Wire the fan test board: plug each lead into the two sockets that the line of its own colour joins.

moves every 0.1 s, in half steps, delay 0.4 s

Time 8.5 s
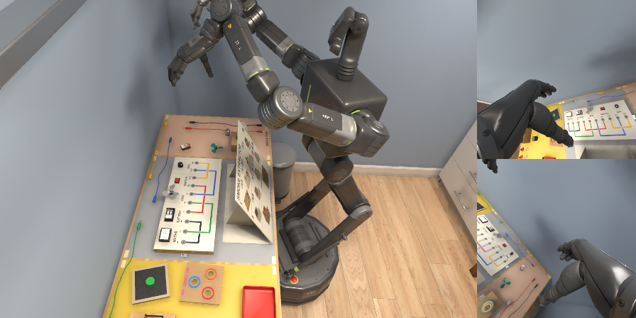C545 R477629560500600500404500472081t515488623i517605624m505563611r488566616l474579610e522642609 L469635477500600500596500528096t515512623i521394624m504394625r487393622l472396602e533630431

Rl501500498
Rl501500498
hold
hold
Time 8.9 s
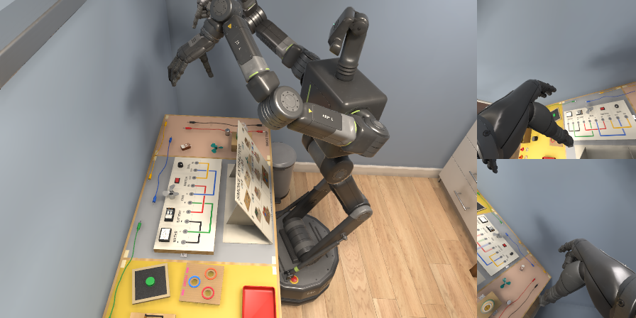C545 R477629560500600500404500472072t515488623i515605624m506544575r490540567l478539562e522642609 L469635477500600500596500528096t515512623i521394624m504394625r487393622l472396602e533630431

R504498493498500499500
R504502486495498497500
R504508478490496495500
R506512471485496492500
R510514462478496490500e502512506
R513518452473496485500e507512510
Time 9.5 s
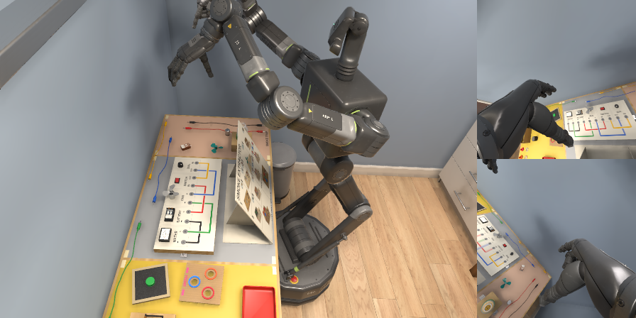C545 R478629560501600499404501471072t515488623i515605624m506544575r490540566l479538560e521642609 L469635477500600500596500528096t515512623i521394624m504394625r487393622l472396602e533630431

R519518444469496478500e505514509
R524518439462496471500e502518508
R528516433459498466500e503524510
R534512432455500459500e505524511
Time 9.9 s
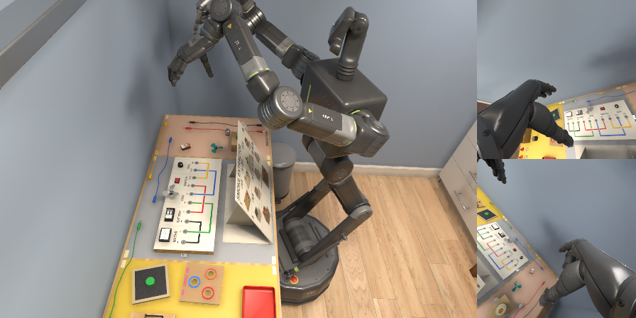C545 R479632552508599486405503468072t515488623i515605624m506544575r490540566l479538560e522645610 L469635477500600500596500528096t515512623i521394624m504394625r487393622l472396602e533630432

R540502430452502451500e508522512
R543494433450504442500e508524512
R544484435447506432500e508528512
R539472441444508423500e510528514
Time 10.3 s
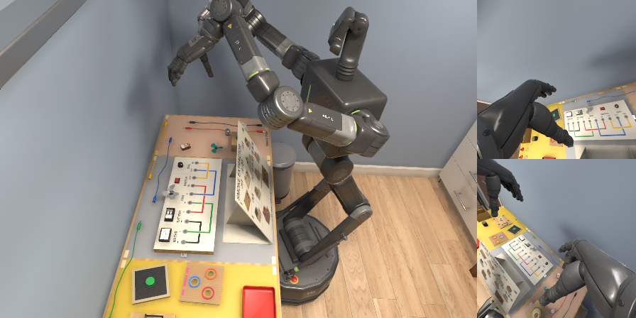C545 R484636538530587460408515464072t515488623i515605624m506544575r490540566l479538560e522649611 L469635477500600500596500528096t515512623i521394624m504394625r487393622l472396602e533630431

R531462449445512412500
R516454462449514403500
R498450471450514394500
R477452484452514385500
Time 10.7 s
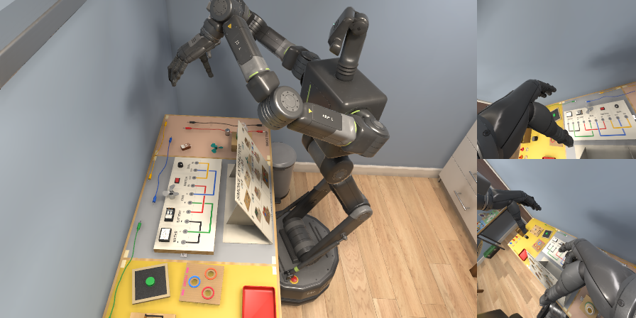C545 R494633523559545432419540456072t515488623i515605624m506544575r490540566l479538560e523654614 L469635477500600500596500528096t515512623i521394624m504394625r487393622l472396602e533630432

R453460497456514377500
R431476506459514374500
R415498515462512369500
R400524521463512365500
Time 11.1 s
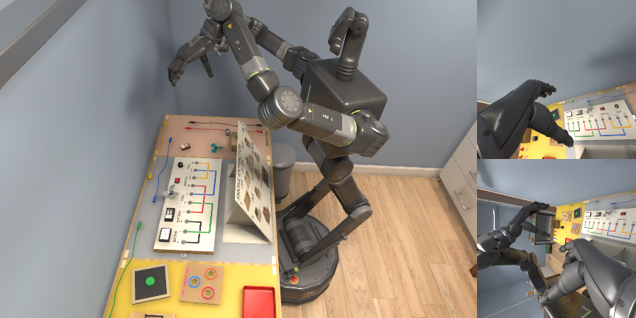C545 R495620515556470423456568442072t515488623i515605624m506544575r490540566l479538560e526660616 L469635477500600500596500528096t515512623i521394624m504394625r487393622l472396602e533630431

R393554527464512363500
R398584530465512365500
R409608531465512366500
R425630530468512368500
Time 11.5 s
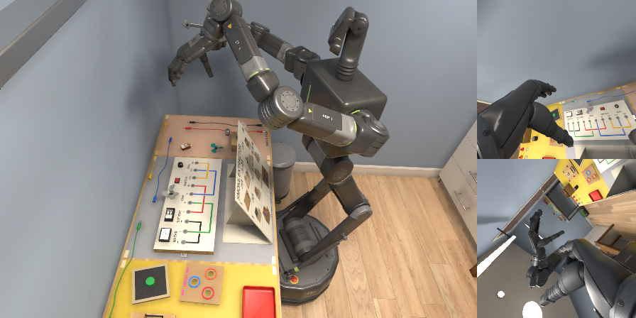C545 R476616518492422438516561422072t515488623i515605624m506544575r490540566l479538560e530665619 L469635477500600500596500528096t515512623i521394624m504394625r487393622l472396602e533630431

R446646528469514374500
R471656527471516379500
R494656523473516385500
R514652521476518390500
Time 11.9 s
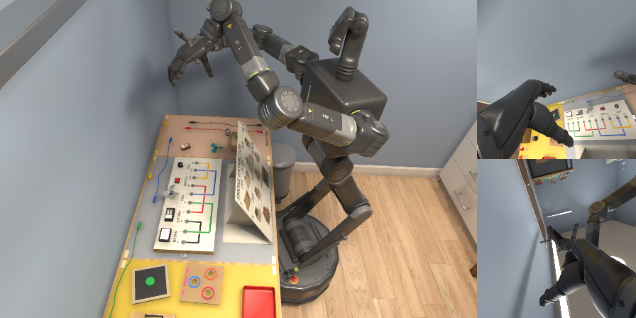C545 R452637525419457459544503410072t515488623i515605624m506544575r490540566l479538560e534668622 L469635477500600500596500528096t515512623i521394624m504394625r487393622l472396602e533630431

R532642518479518400500
R546628514482518409500
R553614511486518417500
R557594510489516426500
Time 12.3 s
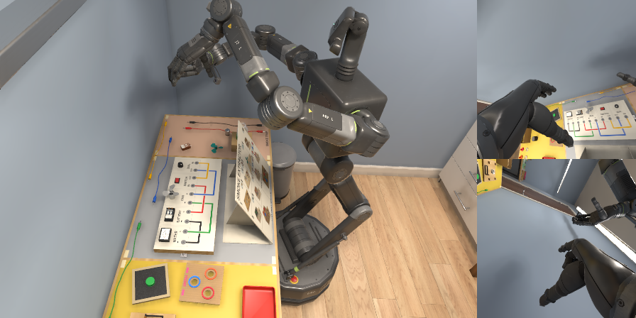C545 R446674532409531471512455412072t515488623i515605624m506544575r490540566l479538560e539668624 L469635477500600500596500528096t515512623i521394624m504394625r487393622l472396602e533630431

R558578506490514436500
R551560504493514448500
R545546504496512457500
R536530502497508470500
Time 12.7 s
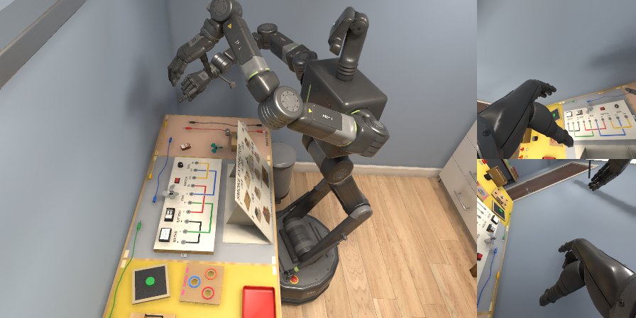C545 R456703536444578474468450419072t515488623i515605624m506544575r490540566l479538560e542668626 L469635477500600500596500528096t515512623i521394624m504394625r487393622l472396602e533630431

R523518500499504482500
R512506499500502492500
hold
R502498499500500500500
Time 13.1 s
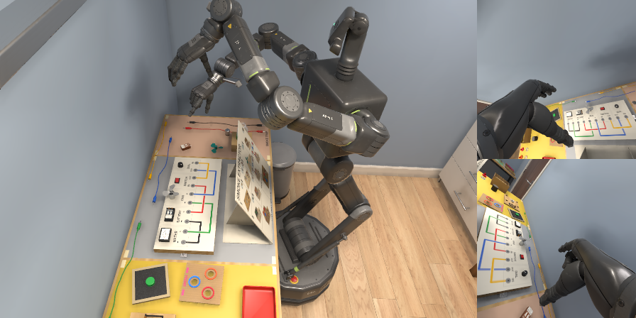C545 R468717537473593474444463426072t515488623i515605624m506544575r490540566l479538560e543668626 L469635477500600500596500528096t515512623i521394624m504394625r487393622l472396602e533630431

R501498498
hold
hold
hold
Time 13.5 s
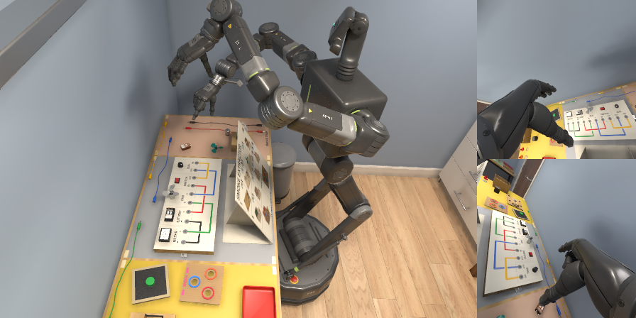C545 R470719537478594474441466427072t515488623i515605624m506544575r490540566l479538560e543668626 L469635477500600500596500528096t515512623i521394624m504394625r487393622l472396602e533630431

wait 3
R504494499i500498501
R504480501499496498500t500506502i500488502
R506466505501494496500t500511501i500483499
R517460516500492492500t500511501i500486497
R532464530499488488500t500511499i500490490
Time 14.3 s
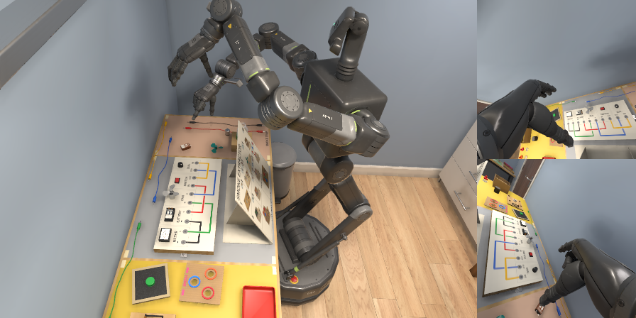C545 R470718537478594473441466427072t515488623i515605624m506544575r490540566l479538560e543668626 L469635477500600500596500528096t515512623i521394624m504394625r487393622l472396602e533630431

R546484545500482485500t500509496i501490484
R558504556501478483500t500511490i501489486
R566524562500478479500t500512484i501490492
R570534561500478477500t500510486i501490498
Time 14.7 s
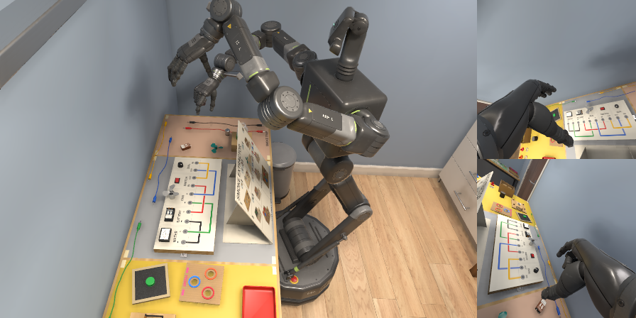C545 R473712541486595472444469423050t515500624i515587621m506544575r490540566l479538560e547665628 L469635477500600500596500528096t515512623i521394624m504394625r487393622l472396602e533630431

R572542560502476477500t501511491i501489500
R573548558502474477500t501510497i500495500
R571554558503476476500t502510499i501495500
R572558560505476476500t501509500
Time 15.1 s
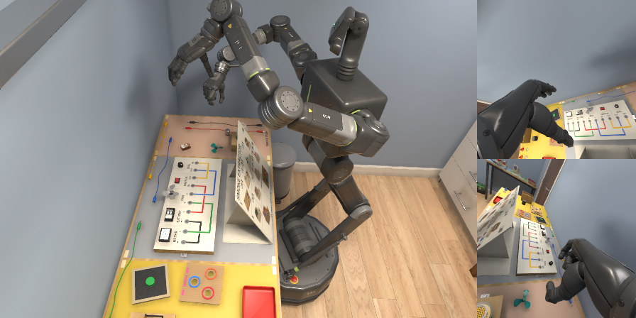C545 R487716554504596471452477415029t516515610i517573608m506544575r490540566l479538560e557660631 L469635477500600500596500528096t515512623i521394624m504394625r487393622l472396602e533630431

R571558556505476476500t500500499i501494498m500500499r500500499l500501498
R569562557506476477500i500499500m501500500r500501500l500501499
R562564557506478479500t500501499m501500500r500500501
R560566555509478481500m500500501r500500501
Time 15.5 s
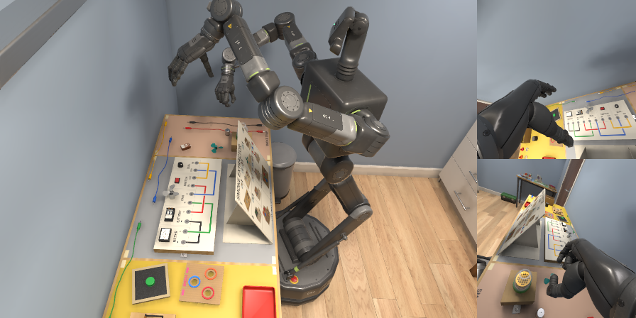C545 R503727568525594476465485407013t517526607i518565608m506543574r490540566l479538560e562658631 L469635477500600500596500528096t515512623i521394624m504394625r487393622l472396602e533630431

R556570557509480481500t501504500m499500500
R552574556508480483500t501505499i501494498m499500499r500500499
R544576552507482488500t501511496i502487494m500500497r500500497l500500498
R540574545506486492500t500500501i500501500m500500501r500500499l500499500
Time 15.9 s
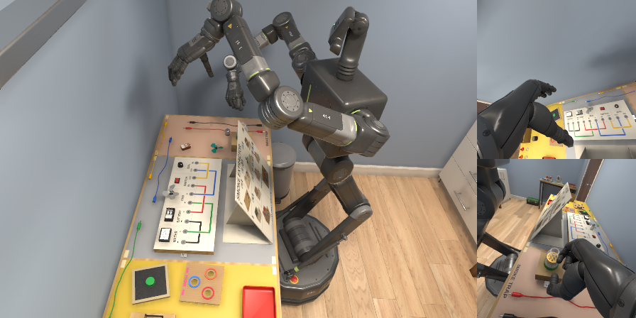C545 R518741581543589485480494402012t517527606i518564608m507543574r490540566l479539559e559658631 L469635477500600500596500528096t515512623i521394624m504394625r487393622l472396602e533630431

R530566531503488497500m500500501r500500501
R523558520502490499500l500500501
R517548510
R514536504501498502500
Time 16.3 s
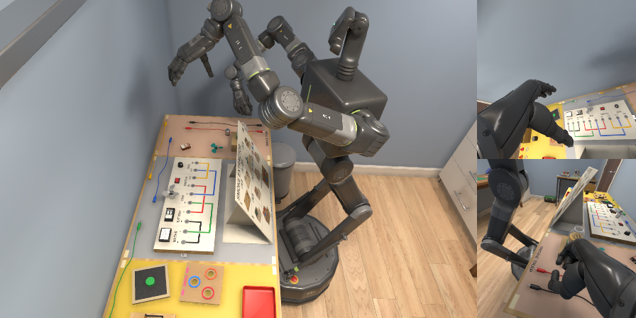C545 R528758592553585495492499400000t518535604i519556604m506543572r490540564l478539558e553663630 L469635477500600500596500528096t515512623i521394624m504394625r487393622l472396602e533630431

R508518500
R504504499
hold
hold
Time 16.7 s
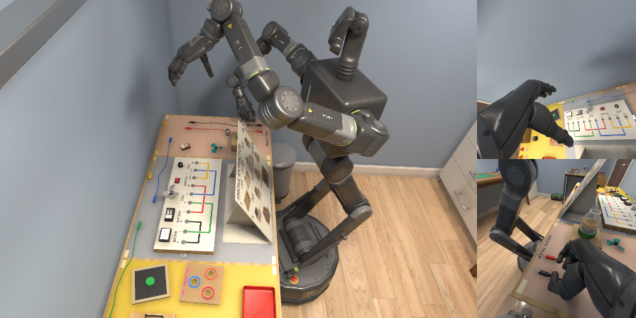C545 R532769596553585498496500400010t518530607i518564608m506543574r490540566l478539559e549668628 L469635477500600500596500528096t515512623i521394624m504394625r487393622l472396602e533630431

hold
hold
R501496496
hold
R501496498
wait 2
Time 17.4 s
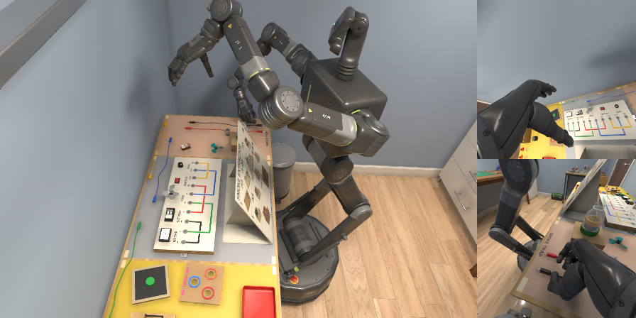C545 R532770596553585498496500400010t518529607i518564608m506543574r490540566l478539559e549669628 L469635477500600500596500528096t515512623i521394624m504394625r487393622l472396602e533630431

hold
R514510498
R525524499
R529530500
R527528500
R518524499
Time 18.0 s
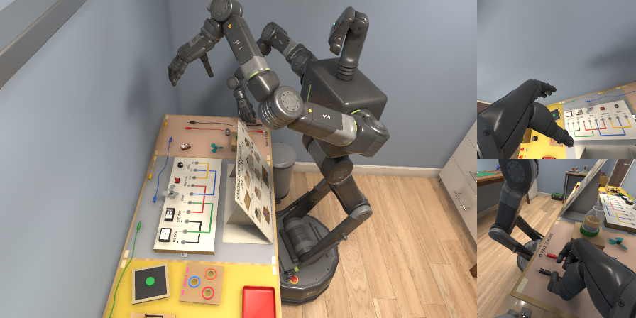C545 R533770596553585498496500400010t518529607i518564608m506543574r490540566l478539559e549669628 L469635477500600500596500528096t515512623i521394624m504394625r487393622l472396602e533630431

R508520498
R501516498
R500510500
hold
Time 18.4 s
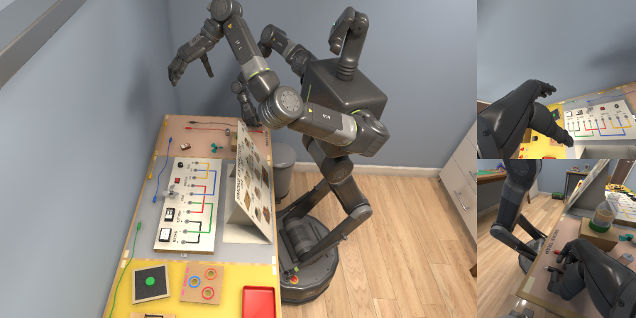C545 R538777596553585498496500400010t518529607i518564608m506543574r490540566l478539559e548671628 L469635477500600500596500528096t515512623i521394624m504394625r487393622l472396602e533630431

hold
R501498498
hold
Rt500503499i500498500
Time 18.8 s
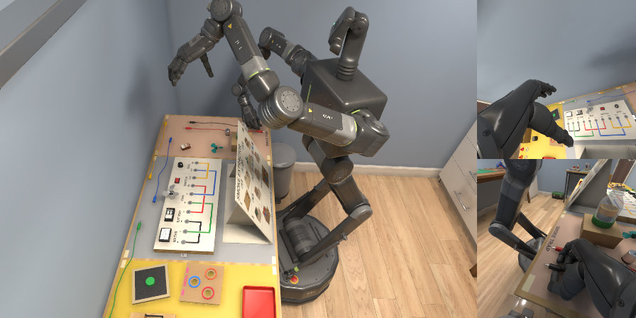C545 R538780596553585498496500400010t518529607i518564608m506543574r490540566l478539559e546673627 L469635477500600500596500528096t515512623i521394624m504394625r487393622l472396602e533630431

Rt500505499i500495500
hold
Rt500503500i500495500
Ri501495500
Rt500501500i501495500
Rt500499499i500498499
R502500499t501503498i501496497m500500498r500500498l501500499
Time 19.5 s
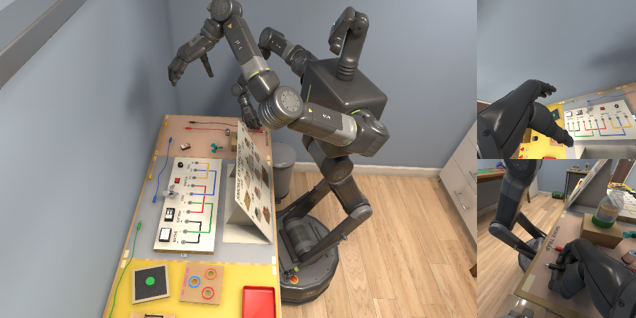C545 R538780596553585498496500400003t518534606i518560608m506543574r490540566l478539559e546673627 L469635477500600500596500528096t515512623i521394624m504394625r487393622l472396602e533630431

Rt501507497i501494496m500500497r500500497l501500497
R501500498t501508497i501493497m500500497
R501500498i501493497m500500497r500500497
Rm500500497r500500497l501501498
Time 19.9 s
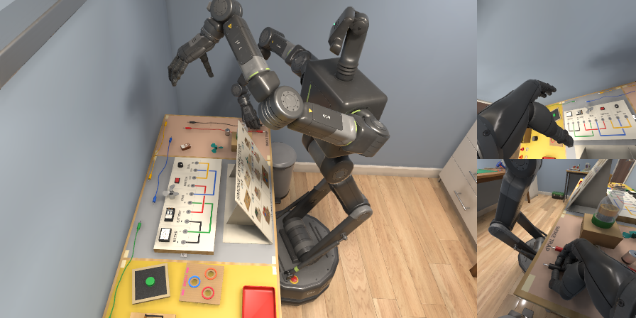C545 R538780596553585498496500400003t517533606i518557608m506543574r490540566l478539559e546673627 L469635477500600500596500528096t515512623i521394624m504394625r487393622l472396602e533630431

Rm500500497l501501498
Rm500500497r500500497l500501498
hold
Rm500500497r500501497l500500498
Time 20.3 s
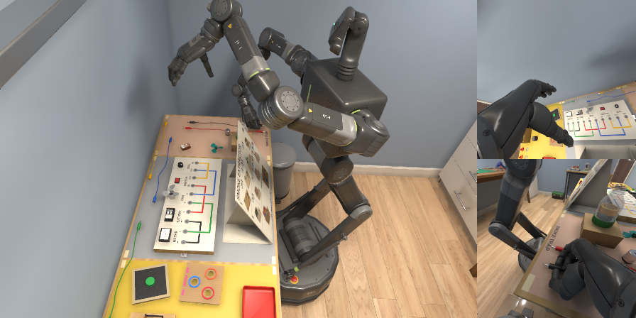C545 R538780596553585498496500400000t518535606i519557608m506543569r490540562l479540556e546673627 L469635477500600500596500528096t515512623i521394624m504394625r487393622l472396602e533630431

hold
Rm500500497r500501498l500501498
hold
R501494498m500501498r499501498
R499480498
R495462497
R486444496m500501500r500502499l500500499
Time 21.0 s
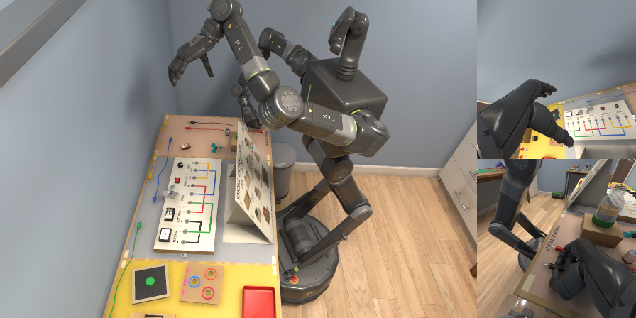C545 R538780596553585498496500400000t518535606i519557608m506543564r490541557l478541552e546673627 L469635477500600500596500528096t515512623i521394624m504394625r487393622l472396602e533630431

R476428495
R460418493501500502500
R447414490499500504500
R436414489498500509500
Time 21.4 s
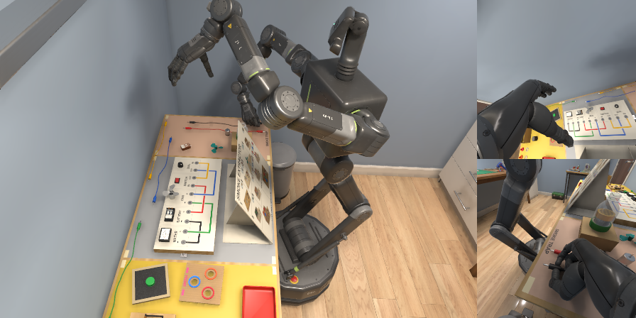C545 R537773595553585498496500400001t518535606i519557608m506545563r490542556l478541552e549669628 L469635477500600500596500528096t515512623i521394624m504394625r487393622l472396602e533630431

R432416489499500511500
R430420487500498513500
R428424488500498513500
R427426486498500513500
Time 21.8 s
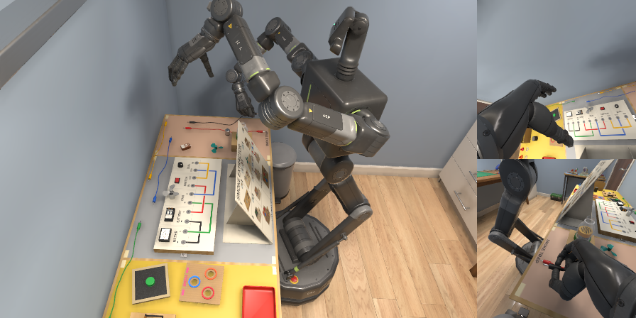C545 R526755594549587498497500400002t518535606i519557608m506545563r490543556l478541551e554662630 L469635477500600500596500528096t515512623i521394624m504394625r487393622l472396602e533630431

R425428485498500515500
R425428485498500515500
R427428484498500515500
R425428485499500517500
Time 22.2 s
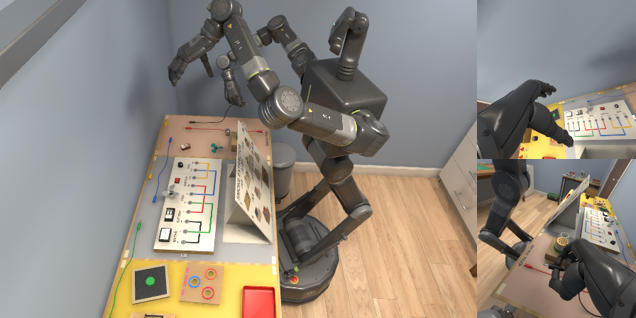C545 R509739592541591497497498400002t518535606i519557608m506545563r490543556l478541551e554662630 L469635477500600500596500528096t515512623i521394624m504394625r487393622l472396602e533630431

R427428484499498519500
R427428484499498519500
R428428483499500517500
R428426483499500517500
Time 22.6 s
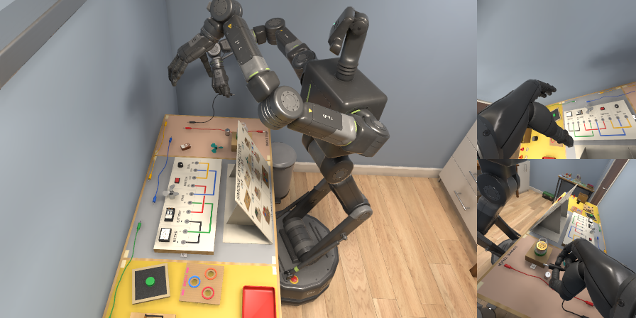C545 R492724589529595496498497400002t518535606i519557608m506545563r490543556l478541551e549664628 L469635477500600500596500528096t515512623i521394624m504394625r487393622l472396602e533630431

R430424483499500519500
R438420481497502520500e454494478
R446414480497502520500
R466408483499500517500
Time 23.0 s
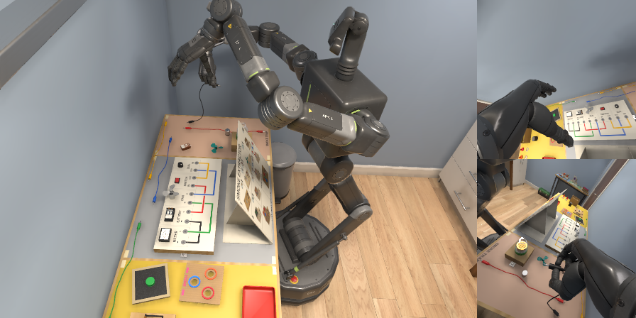C545 R476709585517598496499496400002t518535606i519557608m506545563r490543556l478541551e539668625 L469635477500600500596500528096t515512623i521394624m504394625r487393622l472396602e533630431

R486404481500500513500
R508414477
R522430475
R526452469501500502500
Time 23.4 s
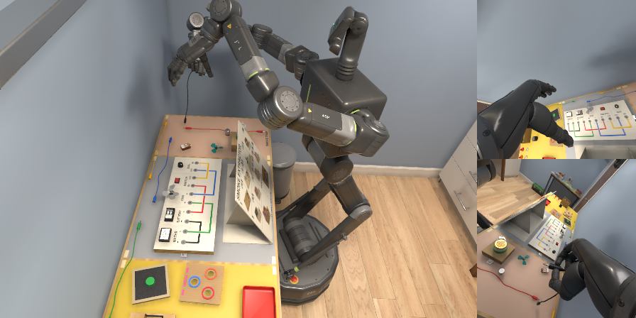C545 R463691582504600494499494400002t518535606i519557608m506545563r490543556l478541551e530666620 L469635477500600500596500528096t515512623i521394624m504394625r487393622l472396602e533630431

R525470465
R520484469
R515490475
R510494483
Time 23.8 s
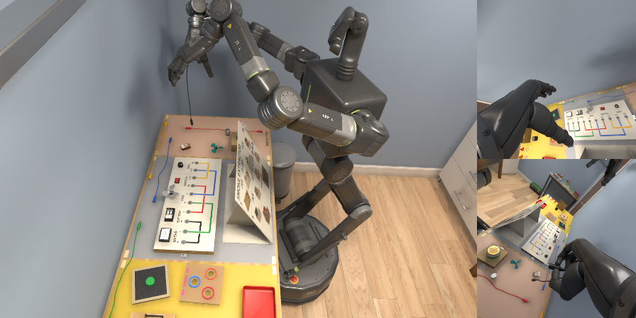C545 R466676577500600494499494400002t518535606i519557608m506545563r490543556l478541551e529663618 L469635477500600500596500528096t515512623i521394624m504394625r487393622l472396602e533630431

hold
hold
hold
hold
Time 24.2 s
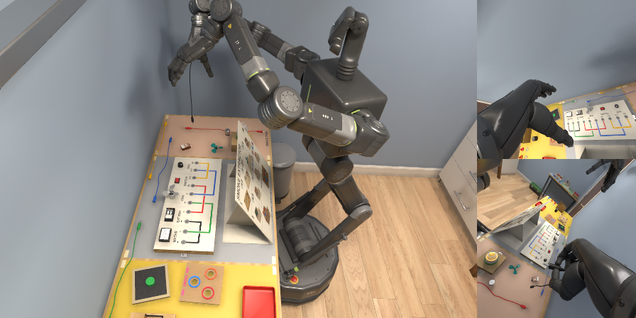C545 R469674571500600494499494400002t518535606i519557608m506545563r490543556l478541551e529663619 L469635477500600500596500528096t515512623i521394624m504394625r487393622l472396602e533630431

hold
R504498499
hold
hold
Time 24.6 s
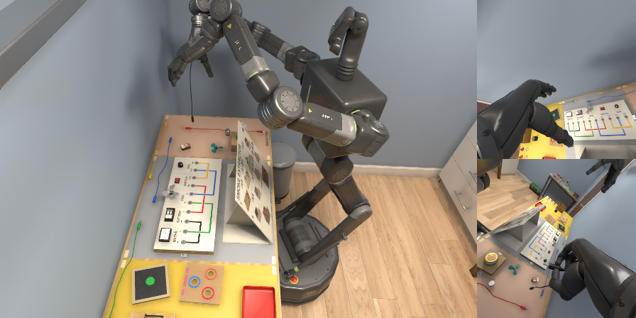C545 R469674571500600494499494400002t518535606i519557608m506545563r490543556l478541551e529663619 L469635477500600500596500528096t515512623i521394624m504394625r487393622l472396602e533630431

R504496499
hold
hold
B500500502
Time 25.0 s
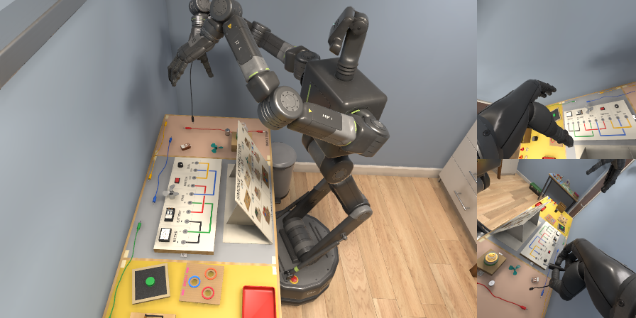C545 R469674571500600494499494400002t518535606i519557608m506545563r490543556l478541551e529663619 L469635477500600500596500528096t515512623i521394624m504394625r487393622l472396602e533630431

B502500511
B505500526
B509501541
B511501554
